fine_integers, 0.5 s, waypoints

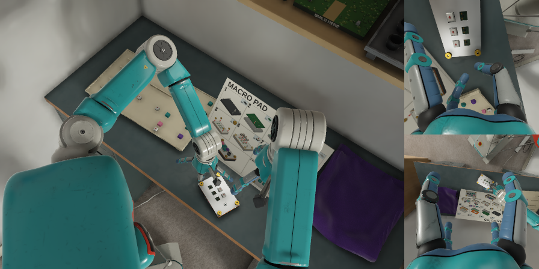R 419 35 559, 0 0 -100, -1 100 0, 126, tips 0 -73 123, 72 0 123, 0 72 123, -72 0 123. L 366 274 92, 0 0 -100, -57 -82 0, 18, tips 0 16 123, 96 0 108, 0 -16 123, -96 0 109. Base. Camera 194 -184 1245, 15 46 -88, 97 -25 4
41854,3496,55916,93,-31384,-17,12610,0,-7256,12321,7237,0,12328,0,7239,12327,-7237,0,12328,36590,27443,9168,29961,-9365,86,1824,0,1587,12305,9639,0,10844,0,-1578,12315,-9569,0,10895,0,0,0

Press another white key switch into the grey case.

41854,3490,55896,92,-31387,-14,12610,0,-7253,12323,7235,0,12329,0,7235,12329,-7235,0,12329,28485,40034,9197,31302,3234,0,1809,0,1597,12305,9597,0,10866,0,-1613,12328,-9557,0,10904,-21,-1,0
